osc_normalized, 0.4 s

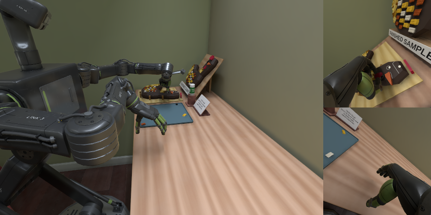R 401 70 87, -1 0 -100, 98 20 -1, 88, tips 15 -5 124, 21 98 125, 4 98 126, -12 99 122, -28 99 105. L 418 628 69, -4 13 -99, 24 -96 -14, 5, tips 18 -33 106, 18 -60 108, 6 -45 65, -10 -41 57, -22 -41 52. Base. Camera 538 -524 461, -13 90 -41, 99 13 -4

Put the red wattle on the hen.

[0.000, 0.000, 0.000, 0.000, 0.000, 0.000, -0.84, 0.000, 0.000, 0.000, 0.000, 0.000, 0.000, 0.000, 0.000, 0.000, 0.000, 0.000, 0.000, 0.000, 0.000, 0.000, -0.023, -0.014, -0.071, -0.005, 0.002, 0.031, 1.00, 0.000, 0.000, 0.000, 0.000, 0.000, 0.000, 0.000, 0.000, 0.000, 0.000, 0.000, 0.000, 0.000, 0.000, 0.000, 0.000, 0.000, 0.000]
